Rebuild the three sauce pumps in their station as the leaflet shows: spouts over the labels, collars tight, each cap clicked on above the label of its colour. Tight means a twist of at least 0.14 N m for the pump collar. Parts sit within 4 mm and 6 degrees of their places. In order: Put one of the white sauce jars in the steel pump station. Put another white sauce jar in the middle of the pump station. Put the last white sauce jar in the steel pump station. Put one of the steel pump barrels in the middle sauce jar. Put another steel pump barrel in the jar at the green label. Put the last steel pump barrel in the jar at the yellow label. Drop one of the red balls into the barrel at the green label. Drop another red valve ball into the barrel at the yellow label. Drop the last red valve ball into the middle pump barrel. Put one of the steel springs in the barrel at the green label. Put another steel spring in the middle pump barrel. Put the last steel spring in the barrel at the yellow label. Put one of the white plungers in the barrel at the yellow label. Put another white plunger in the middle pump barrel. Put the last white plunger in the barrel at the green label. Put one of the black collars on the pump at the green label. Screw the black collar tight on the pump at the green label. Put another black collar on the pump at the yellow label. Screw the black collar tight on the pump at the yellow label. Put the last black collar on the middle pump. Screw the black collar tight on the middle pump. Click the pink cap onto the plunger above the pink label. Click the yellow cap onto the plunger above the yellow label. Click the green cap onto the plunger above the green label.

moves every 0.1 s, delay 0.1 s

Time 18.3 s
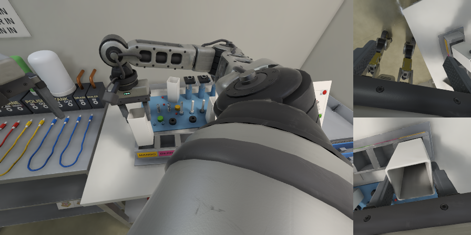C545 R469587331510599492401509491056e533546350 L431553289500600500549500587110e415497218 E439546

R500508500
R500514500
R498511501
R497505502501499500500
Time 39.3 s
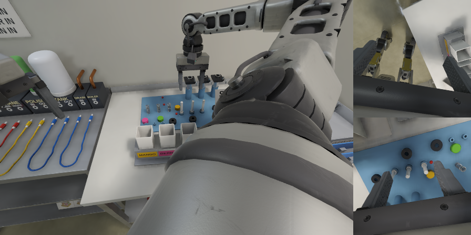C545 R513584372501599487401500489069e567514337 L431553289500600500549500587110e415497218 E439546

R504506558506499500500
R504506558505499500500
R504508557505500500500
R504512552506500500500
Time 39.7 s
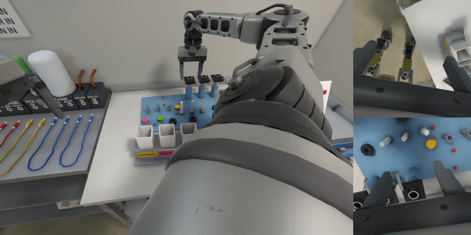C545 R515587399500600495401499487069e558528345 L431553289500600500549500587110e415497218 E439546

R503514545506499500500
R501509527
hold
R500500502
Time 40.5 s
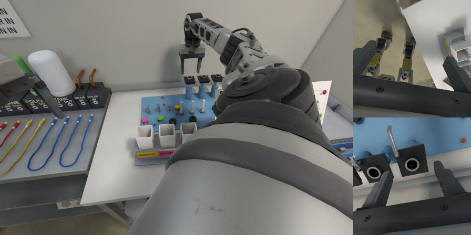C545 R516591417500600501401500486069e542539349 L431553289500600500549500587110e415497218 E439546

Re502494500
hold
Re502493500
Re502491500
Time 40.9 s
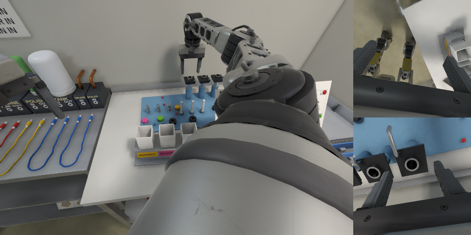C545 R516591417500600501401500486069e542538350 L431553289500600500549500587110e415497218 E439546

hold
Re501494500
hold
Re501492501
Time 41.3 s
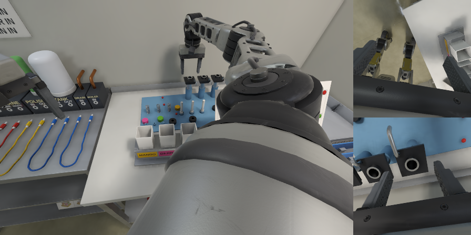C545 R516592417500600501401500486069e543535350 L431553289500600500549500587110e415497218 E439546

hold
Re501493501
hold
Re500493501
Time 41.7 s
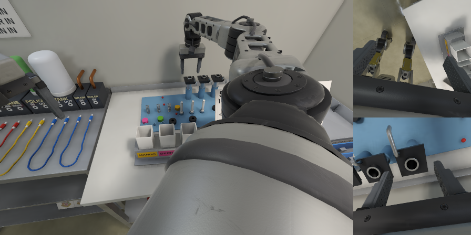C545 R516591417500600501401500486069e543532350 L431553289500600500549500587110e415497218 E439546

hold
Re500492500
Re499492500 Le501500500
hold
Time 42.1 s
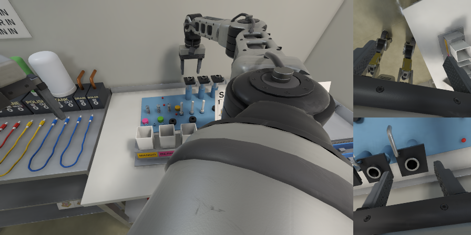C545 R516592418500600501401500486069e543531350 L431554289500600500549500587110e414497218 E439546

Re499490500 Le501500500
hold
Re498495500
hold
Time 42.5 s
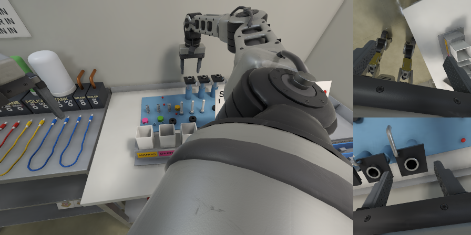C545 R516591418500600501401500486069e542527350 L431553289500600500549500587110e415496218 E439546

hold
hold
hold
R501510500500500500497
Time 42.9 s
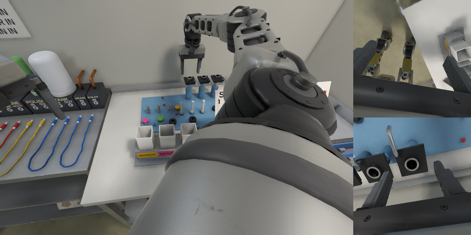C545 R516592418500600501401500486069e542527350 L431554289500600500549500587110e415496218 E439546

R501519500
R500522500
R500520500
R500516500
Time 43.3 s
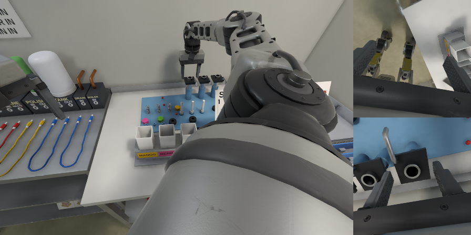C545 R516599417500600501401500486066e541529351 L431554289500600500549500587110e415496218 E439546

R500512500
R500506500
R500502500
hold
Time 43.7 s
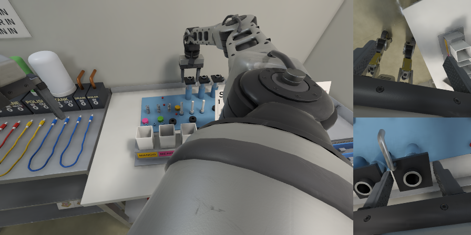C545 R516604417500600501401500486066e539530351 L431554289500600500549500587110e415496218 E439546

hold
R500500500500500500460
R500500500500500500460
R501500500500500500460
R500500500500500500490
R500500500500500500490
R500500500500500500490
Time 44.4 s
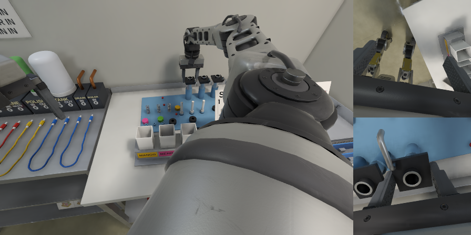C545 R516604417500600501401500486055e539530351 L431554289500600500549500587110e415496218 E439546

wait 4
R500483500
R500465500
R500453499
R499451497
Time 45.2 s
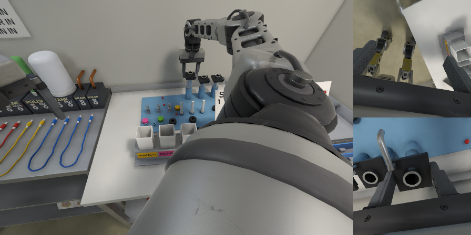C546 R516594417500600501401500486055e541528350 L431554289500600500549500587110e415496218 E439546

R495458483
R490468467500501500500
R487479456
R485486450499501500500
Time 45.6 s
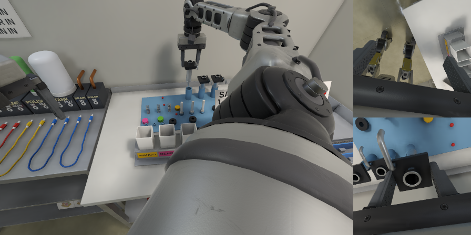C545 R513578408500600502401500487055e551526347 L431554289500600500549500587110e415496218 E439546

R484491446
R484492446e519514488
R484492446499501500500e514514491
R483492446e510511493
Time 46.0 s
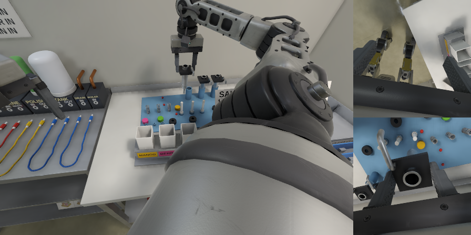C545 R507573386500600502401500488055e562532342 L431553289500600500549500587110e415496218 E439546

R483492445
R483493445498500500500
R484493445498501500500
R484493445
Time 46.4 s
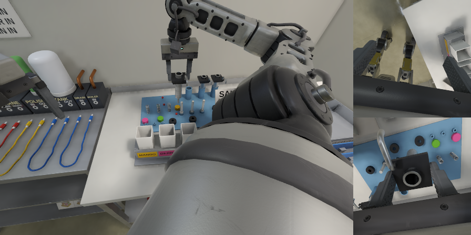C545 R500569364500600502401500489055e566535340 L431553289500600500549500587110e415496218 E439546

R484492445
R483493445498500500500
R484497448498501500500
R486502453
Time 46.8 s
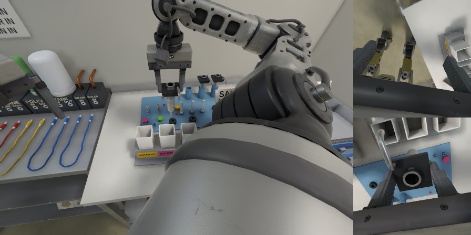C545 R494566341500600502400500490055e564533341 L431553289500600500549500587110e415496218 E439546

R492503470
R497502488
hold
hold
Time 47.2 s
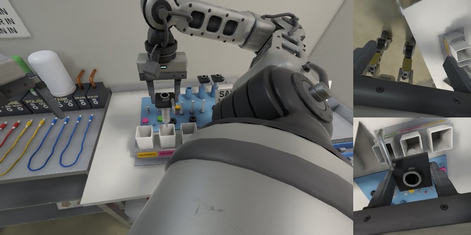C545 R491567331500600501400500491055e560530343 L431553289500600500549500587110e415496218 E439546

hold
hold
R499519499498500501500
R499538499496499503500
R500547499495499503500e514513491
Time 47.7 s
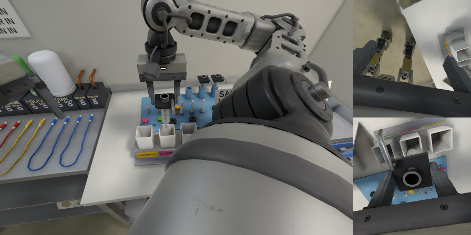C545 R491570331499600499400499491055e561530343 L431553289500600500549500587110e415496218 E439546

R499547499496500504500e510511492
R499542499497500504500e508509493
R500535499497500503500
R500525500
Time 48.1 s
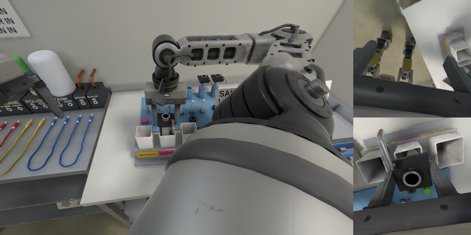C546 R490590330495600493401494490055e565535340 L431553289500600500549500587110e415496218 E439546

R501516501
R502507502
R503503503
R502502503502500498500
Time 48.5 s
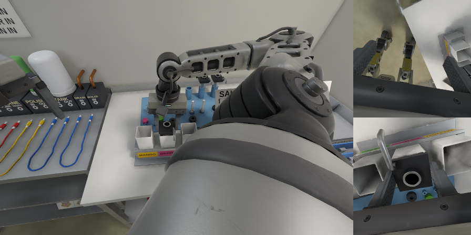C545 R491598331493599492401492491055e566535339 L431553289500600500549500587110e415496218 E439546

R500504501504500497500
R499505499506500495500
R499504498506500495500
hold
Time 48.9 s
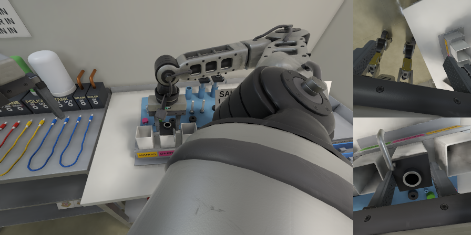C545 R491599331496600495401496490055e563533341 L431553289500600500549500587110e415496218 E439546

hold
hold
R500501500500500499510
hold
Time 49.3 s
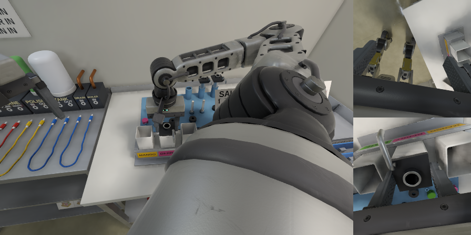C545 R491600331499600500400499490055e561532343 L431553289500600500549500587110e415496218 E439546

hold
hold
hold
hold
R500489500
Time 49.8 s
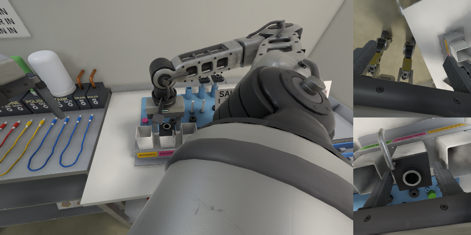C545 R491600331500600500400500491065e561532343 L431553289500600500549500587110e415496218 E439546

R500477500
R500469499
R500468500
R500480500
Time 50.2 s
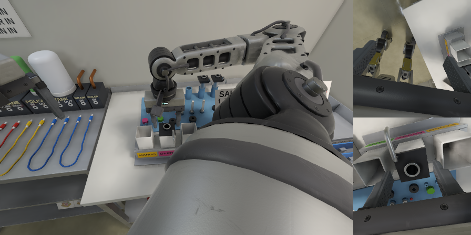C545 R491592331500600500400500491065e562532342 L431553289500600500549500587110e415496218 E439546

R500493500
hold
hold
B499500500
B490500500
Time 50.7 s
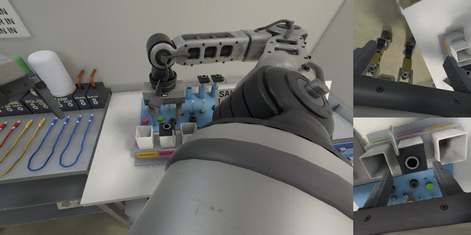C545 R491586331500600500400500490065e562532342 L431553289500600500549500587110e415496218 E439546

B475500500
B461500500
B453500500
B454500500
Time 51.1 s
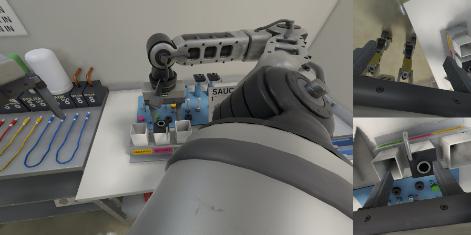C546 R491586331501600500400501491065e562532342 L431553289500600500549500587110e415496218 E439546

B465500500
B482500500
hold
hold
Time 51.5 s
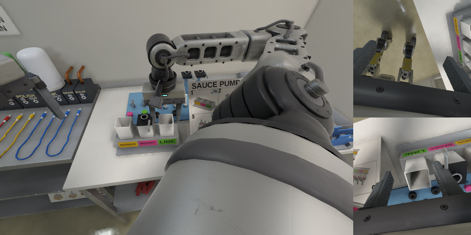C545 R490586331500600500400500490065e561532343 L431553289500600500549500587110e414496219 E439546

hold
hold
hold
hold
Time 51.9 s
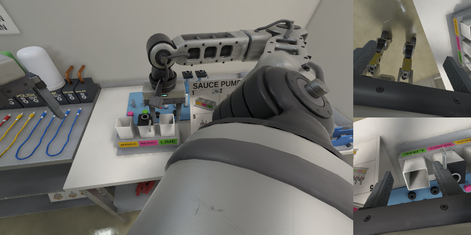C545 R491586331500600500400500491065e562532342 L431553289500600500549500587110e415496218 E439546

R498500515501500500500
R497501531502500500500
R496501544503500501500
R495501550504499501500
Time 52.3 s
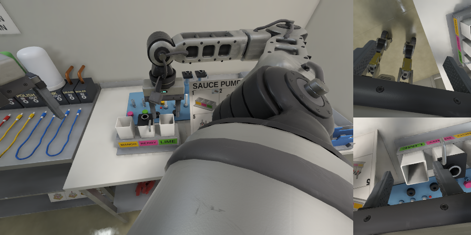C545 R490587337500600501400500491065e562532342 L431553289500600500549500587110e415496218 E439546

R496501552505499500500
R498501552505499500500
R500501553504500501500
R501501553504500501500
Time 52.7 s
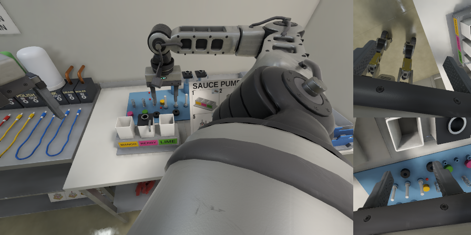C545 R489587359500600507401500489065e560531343 L431553289500600500549500587110e415496218 E439546

R504501552505499501500
R506501552506499501500
R510501552505500500500
R513501551505500500500
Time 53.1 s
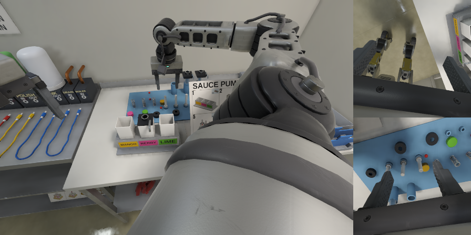C545 R490587381498599513401500488065e557530345 L431553289500600500549500587110e415496218 E439546

R516501550506499501500
R520501549506499501500
R524501547505499501500
R526501545505500501500
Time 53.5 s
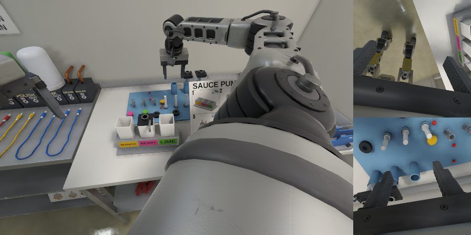C545 R497588403497598520401500488065e554529346 L431553289500600500549500587110e415496218 E439546

R527502545505500500500
R527502544504500500500e485494506 Le500500500
R525505541505499500500e483494506
R521507536506499501500
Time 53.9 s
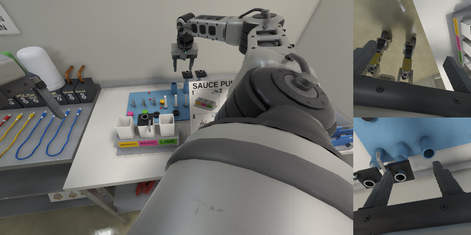C545 R506589420497597525401500487065e549528348 L431553289500600500549500587110e415496218 E439546

R513507521
hold
R500500501
hold
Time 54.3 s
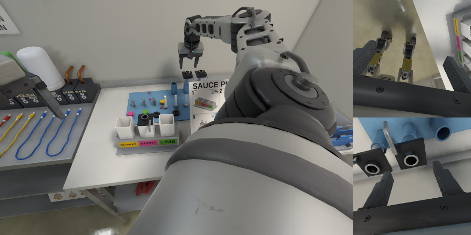C546 R514591432496595530401500486065e544527350 L431553289500600500549500587110e415496218 E439546

R500502500
R500510500
R500518500
R500521501
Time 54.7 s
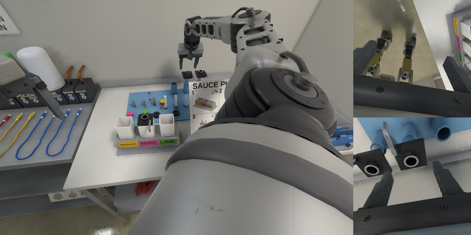C545 R514593432496595530401500486065e544528350 L431553289500600500549500587110e415496218 E439546

R500520500
R500516500
R500511500
R500506500
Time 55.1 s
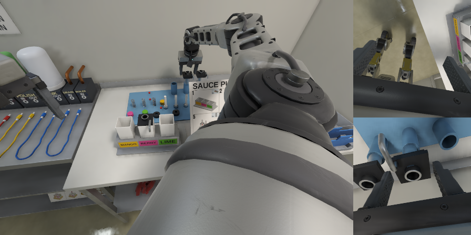C545 R514601432496595530401500486065e542530350 L431553289500600500549500587110e415496218 E439546

R500502500
hold
hold
hold
R500500500501500500460
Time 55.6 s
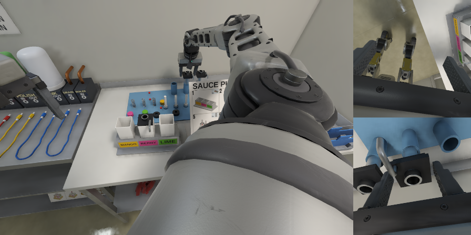C545 R514603432496595530401500486065e541530350 L431553289500600500549500587110e415496218 E439546

R500500500501500500460
R500500500500500500460
R500500500500500500490
R500500500500500500490
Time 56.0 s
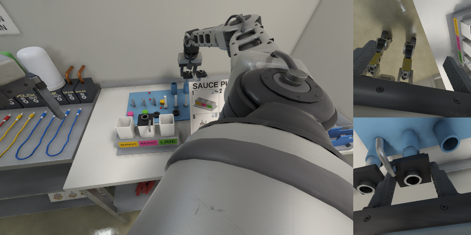C545 R514602432496595531401500486055e541530350 L431553289500600500549500587110e415496218 E439546

R500500500500500500490
hold
hold
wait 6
R500483500
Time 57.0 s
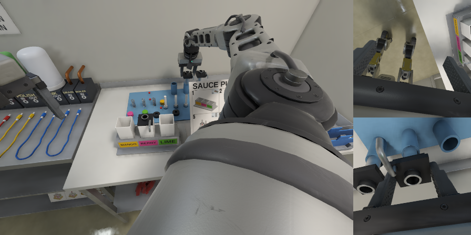C545 R514603432496595531401500486055e542530350 L431553289500600500549500587110e415496218 E439546

R500465500
R500453500
R499451497
R495457485500501500500
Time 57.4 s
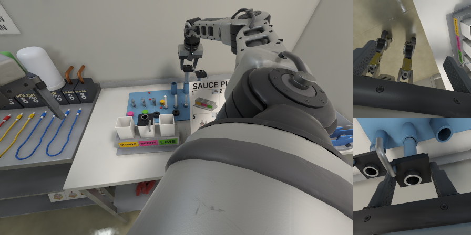C545 R514590432496595531401500486055e545527350 L431553289500600500549500587110e415496218 E439546

R491466470
R489476458
R487484453499501500500
R486488451
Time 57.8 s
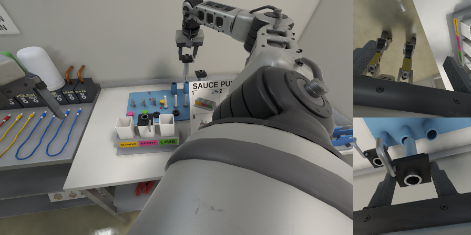C545 R511575421496595531401500487055e556528346 L431553289500600500549500587110e415496218 E439546

R485489450e517512489
R486490449e512512492
R485490449499501500500e509509494
R485490450e505506496
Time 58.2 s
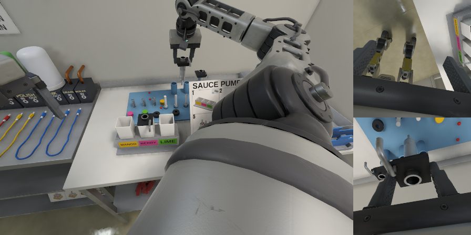C545 R505570400496595531401500488055e564533341 L431553289500600500549500587110e415496218 E439546

R486490449e504504497
R486490449e500503499
R486490449498501500500
R485490450
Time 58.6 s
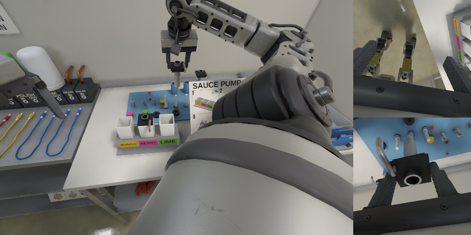C545 R500565381497595531401500489055e566536339 L431553289500600500549500587110e415496218 E439546

R485491450
R485494449
R486499449
R488510457499501499500
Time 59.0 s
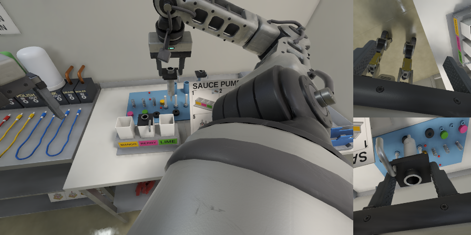C545 R493561358497595531400500490055e563533342 L431553289500600500549500587110e415496218 E439546

R491519469
R496516483
R499506493
R500501498
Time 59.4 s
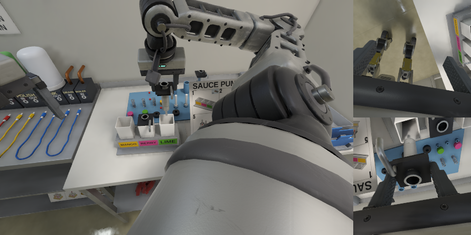C545 R490566345498595531400501491055e559530344 L431553289500600500549500587110e415496218 E439546

hold
R499503500
R500518500501500499500
R500536500503500498500
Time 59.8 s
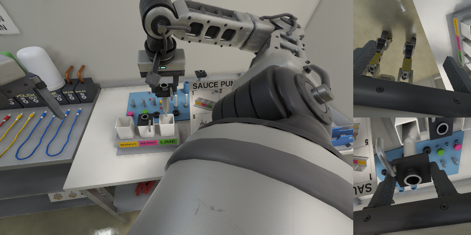C545 R489567344498595530400500491055e559530344 L431553289500600500549500587110e415496218 E439546

R501546501504500497500
R501547500504500496500
R501542500503500497500
R500535500503499498500
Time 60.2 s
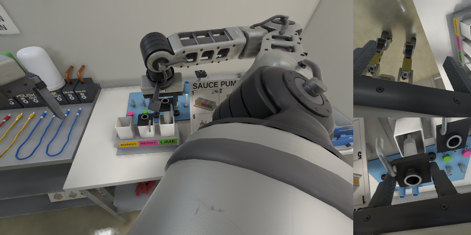C545 R490584345502594535400505492055e558530344 L431553289500600500549500587110e415496218 E439546

R500525500
R499516499
R498508497
R497503496
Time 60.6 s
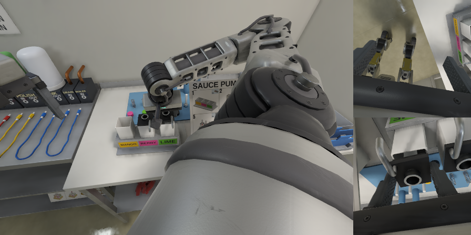C545 R490596345504593537401507491055e555530346 L431553289500600500549500587110e415496218 E439546

R498502497498500501500
R500504499496500503500
R501505501494500505500
R502504501494500505500
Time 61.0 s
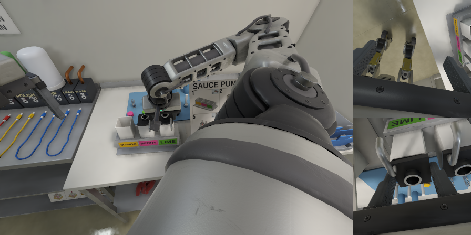C545 R489598344502594535401505491055e555530346 L431553289500600500549500587110e415496218 E439546

R501502501496500503500
hold
hold
hold
